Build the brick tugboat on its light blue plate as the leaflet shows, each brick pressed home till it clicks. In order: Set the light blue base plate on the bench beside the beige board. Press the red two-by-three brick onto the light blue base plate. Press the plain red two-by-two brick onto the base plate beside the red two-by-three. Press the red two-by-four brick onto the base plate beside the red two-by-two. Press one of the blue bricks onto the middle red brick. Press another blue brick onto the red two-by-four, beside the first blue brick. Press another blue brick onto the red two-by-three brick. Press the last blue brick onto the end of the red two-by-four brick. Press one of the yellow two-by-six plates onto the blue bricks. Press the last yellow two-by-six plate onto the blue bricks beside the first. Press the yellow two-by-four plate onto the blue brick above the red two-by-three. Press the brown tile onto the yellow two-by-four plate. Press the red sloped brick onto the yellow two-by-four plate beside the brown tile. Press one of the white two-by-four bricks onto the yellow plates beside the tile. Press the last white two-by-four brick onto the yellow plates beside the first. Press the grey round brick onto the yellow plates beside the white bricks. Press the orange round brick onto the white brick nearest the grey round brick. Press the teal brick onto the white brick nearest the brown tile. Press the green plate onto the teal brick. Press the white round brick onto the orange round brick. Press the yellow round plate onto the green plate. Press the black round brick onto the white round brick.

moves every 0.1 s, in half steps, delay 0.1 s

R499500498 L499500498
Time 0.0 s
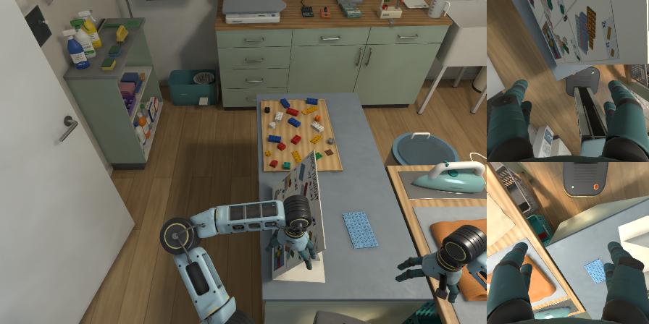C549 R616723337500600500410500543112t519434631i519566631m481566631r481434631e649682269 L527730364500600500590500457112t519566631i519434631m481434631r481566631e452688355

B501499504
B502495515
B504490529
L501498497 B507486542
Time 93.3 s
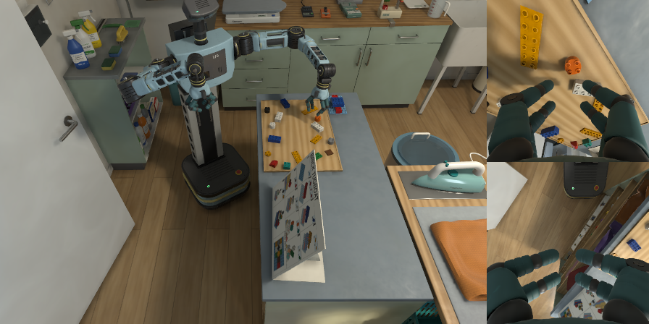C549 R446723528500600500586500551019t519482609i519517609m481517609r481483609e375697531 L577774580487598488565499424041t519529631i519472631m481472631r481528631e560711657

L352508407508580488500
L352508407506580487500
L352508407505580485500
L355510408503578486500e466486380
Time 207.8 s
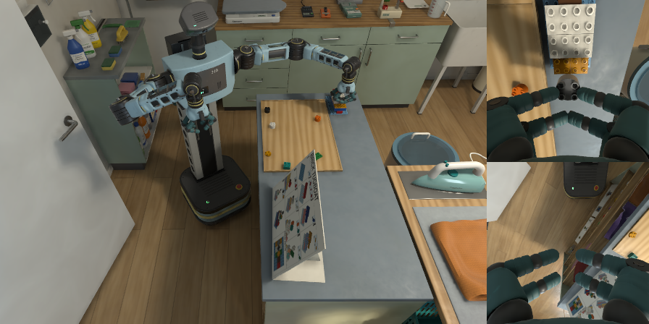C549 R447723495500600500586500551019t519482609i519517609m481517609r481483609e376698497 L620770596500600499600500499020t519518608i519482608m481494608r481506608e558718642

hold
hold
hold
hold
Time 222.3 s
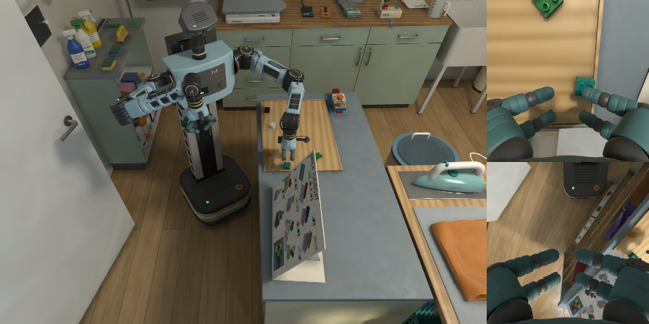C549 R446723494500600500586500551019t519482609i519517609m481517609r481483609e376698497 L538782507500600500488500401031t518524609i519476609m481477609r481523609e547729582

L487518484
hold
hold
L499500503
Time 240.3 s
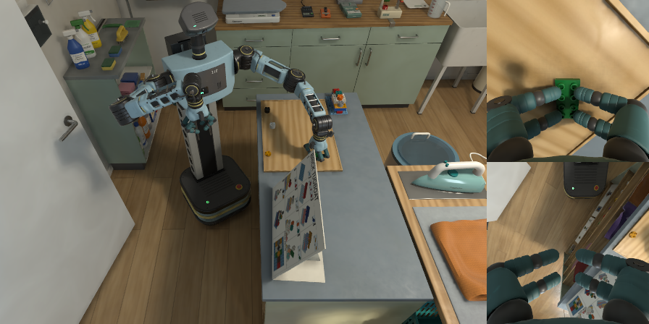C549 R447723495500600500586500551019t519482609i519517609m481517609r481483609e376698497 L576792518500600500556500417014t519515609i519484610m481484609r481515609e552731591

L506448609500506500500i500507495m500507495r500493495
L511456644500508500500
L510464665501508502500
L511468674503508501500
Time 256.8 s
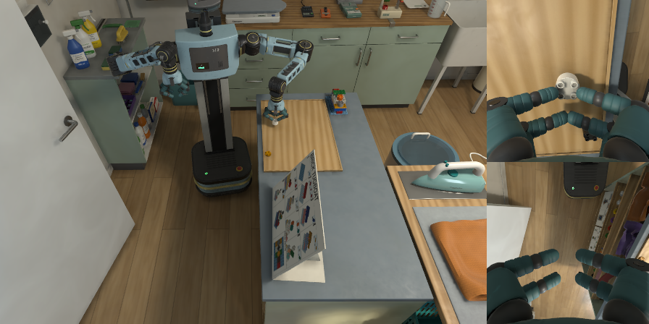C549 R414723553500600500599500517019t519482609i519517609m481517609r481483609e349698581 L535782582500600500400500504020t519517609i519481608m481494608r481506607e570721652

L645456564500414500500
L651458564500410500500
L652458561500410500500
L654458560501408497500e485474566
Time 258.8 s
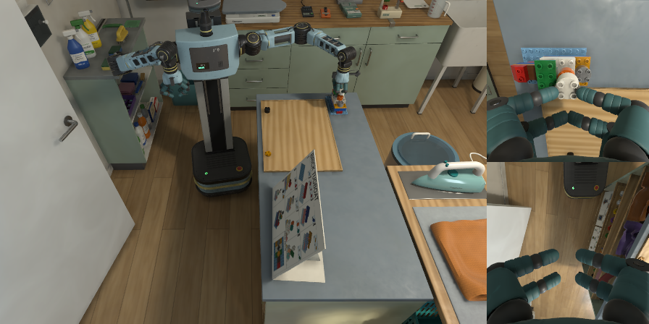C549 R414723553500600500599500517019t519482609i519517609m481517609r481483609e349698581 L616766610499600501501501400020t519517609i519481609m481494608r481506608e569711670

L496520501503500503500
L497514503
L498508505
L498504505
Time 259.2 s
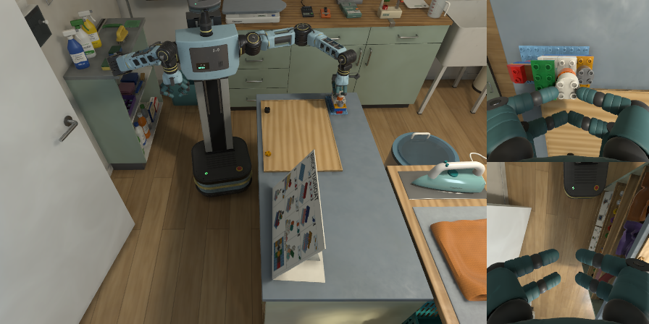C549 R414723553500600500599500517019t519482609i519517609m481517609r481483609e349698581 L616768610497600502501502400020t519517609i519481609m481494608r481506608e569712669

L498504505t500496498i500507495
L497508503
L497516503
L497520503
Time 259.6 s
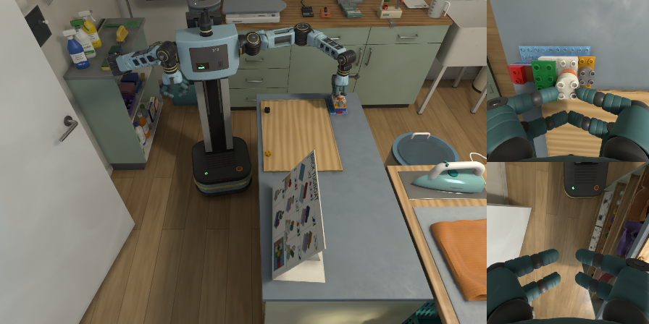C549 R414723553500600500599500517019t519482609i519517609m481517609r481483609e349698581 L616769611498600502501502400020t519518608i519481608m481494608r481506608e569712669

L499524503
hold
hold
L499512503
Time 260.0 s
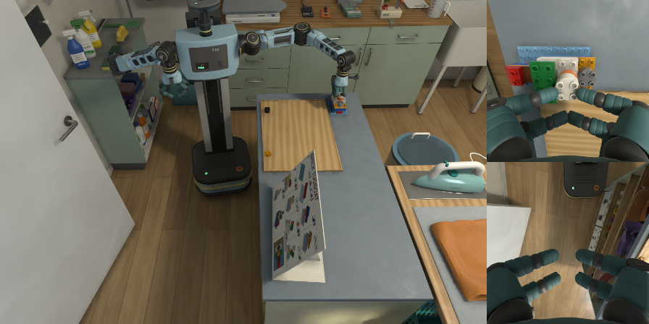C549 R414723553500600500599500517019t519482609i519517609m481517609r481483609e349698581 L616770611499600502501502400020t519517607i519481607m481494608r481506608e569712669

L499506503
L499502503
L497500503
L497500503
hold
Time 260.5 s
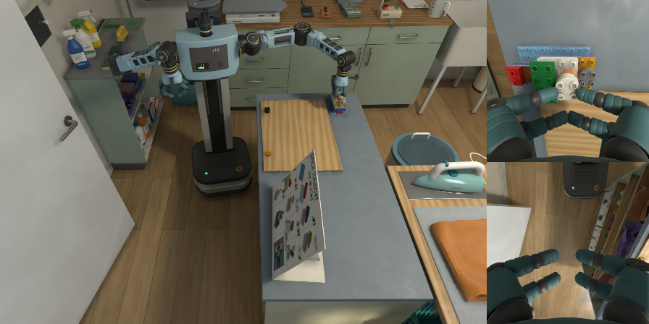C549 R414723553500600500599500517019t519482609i519517609m481517609r481483609e349698581 L616770611498600502500502400020t519517607i519481608m481494608r481506608e569712669

hold
L499498503500500500500
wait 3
Li500506497m500504497
Lt500498499i500503499m500502499r500498499
Lt500501500i500499500m500499500r500501500
Lt500503500i500497500m500496500r500504500
Lt500505500i500495500m500495500r500506500
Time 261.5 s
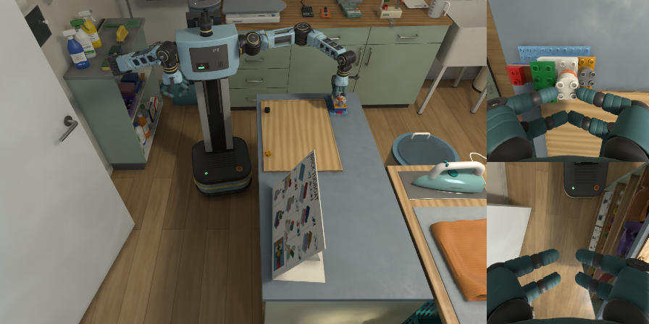C549 R414723553500600500599500517019t519482609i519517609m481517609r481483609e349698581 L616770611498600502500502400021t519518608i519480608m481493608r481507608e569712670

Lt500508502i500494502m500485500r500515500
Lt500505501i500497501m500486501r500514501
Lt500502501i500499500
L496496501
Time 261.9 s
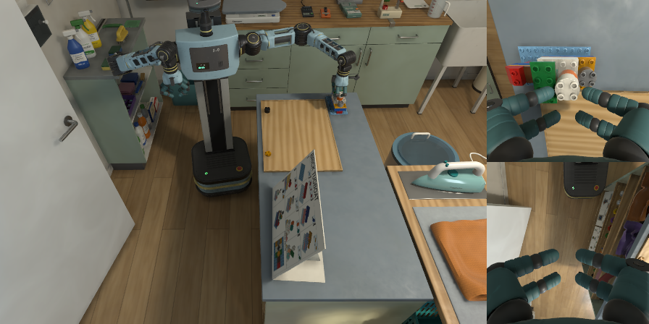C549 R414723553500600500599500517019t519482609i519517609m481517609r481483609e349698581 L616770611498600502500502400032t519524609i519476610m481479609r481521609e569712669

L493482498498502501500m500497500
L487462494496508501500
L459460473496528501500r500501500
L429470448496554501500
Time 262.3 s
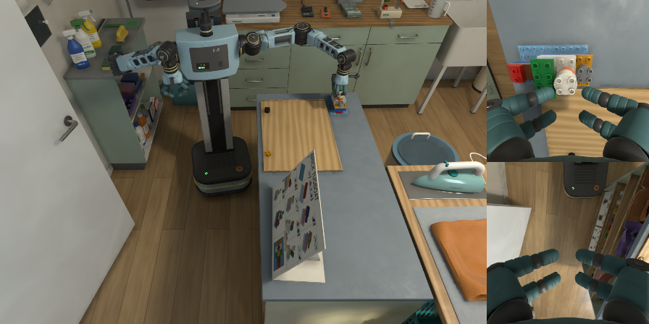C549 R414723553500600500599500517019t519482609i519517609m481517609r481483609e349698581 L615767610497600501498501400032t519524609i519476609m481477609r481523609e569711670

L398492424497580499500
L381510409498596501500
L372522402498606501500
L370528396498610501500
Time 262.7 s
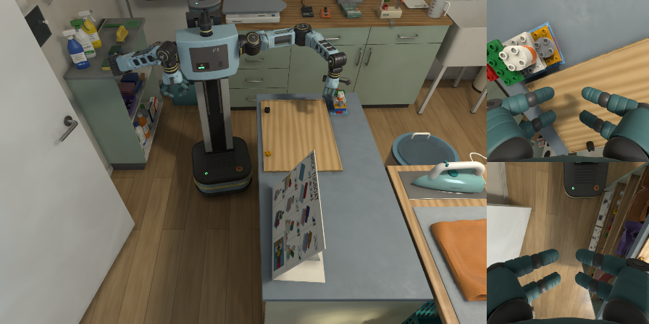C549 R414723553500600500599500517019t519482609i519517609m481517609r481483609e349698581 L599766598498600501456500410032t519524609i519476609m481476609r481523609e569712668

L369532394498612501500
L370532392498612501500
L371530389498610501500
L372530386496610501500
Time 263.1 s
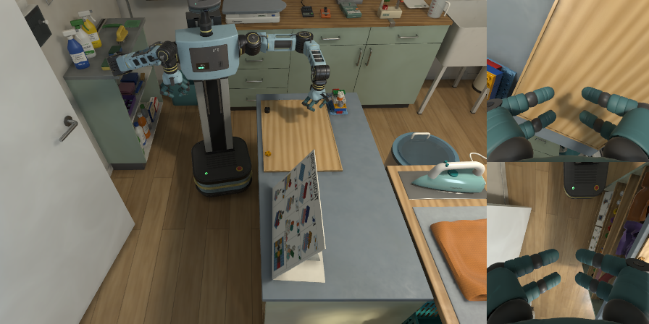C549 R414723553500600500599500517019t519482609i519517609m481517609r481483609e349698581 L576772578499600502409500460032t519524609i519476609m481476609r481524609e571719654

L373530384496610501500e482546382
L375530381496610501500
L376530379496610501500
L374530375496610501500
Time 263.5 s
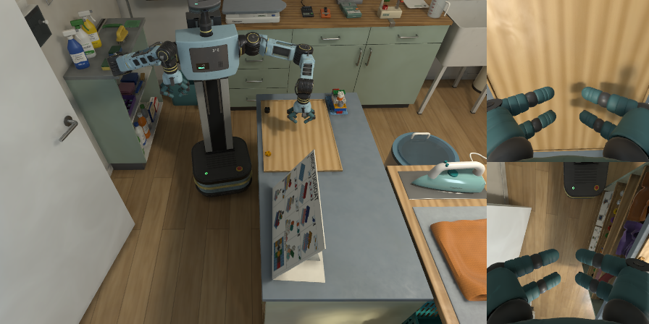C549 R414723553500600500599500517019t519482609i519517609m481517609r481483609e349698581 L556777559499600502402499520032t519524609i519476609m481476609r481524609e567727634

L374530373496610500500
L373530371496610500500
L377530376496604500500
L388532387496596500500
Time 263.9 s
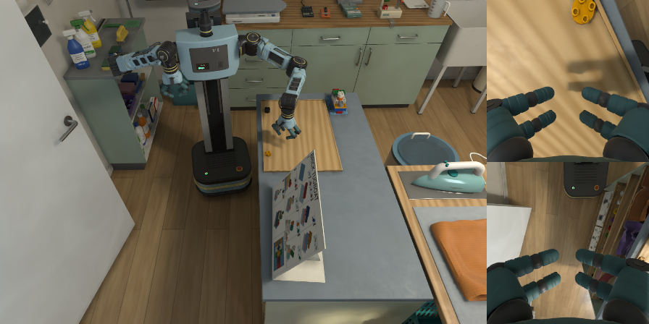C549 R414723553500600500599500517019t519482609i519517609m481517609r481483609e349698581 L536782539499600501431498573032t519524609i519476609m481476609r481524609e554731613

L412534412496574500500
L440536440496550500500
L468528467497528499500
hold
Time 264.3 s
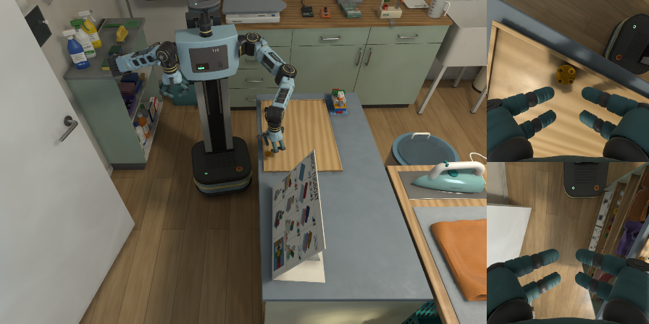C549 R414723553500600500599500517019t519482609i519517609m481517609r481483609e349698581 L524788527499600501460499592032t519524609i519476609m481476609r481524609e541732601

hold
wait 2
L499500503
hold
hold
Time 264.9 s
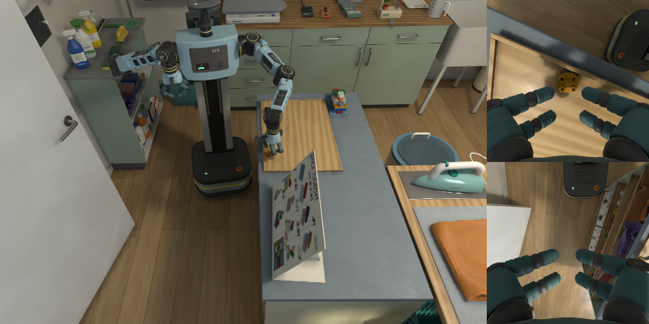C549 R414723553500600500599500517019t519482609i519517609m481517609r481483609e349698581 L523789526500600500462500592032t519524609i519476609m481476609r481524609e541732601

L501500504
hold
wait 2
L500510504
L498520505
